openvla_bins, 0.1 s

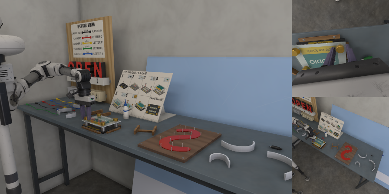R -323 108 1229, 2 98 21, -84 -10 53, 33. Base. Camera 406, -2 -98 -21

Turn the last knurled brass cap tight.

128 128 128 129 126 128 32 128 128 128
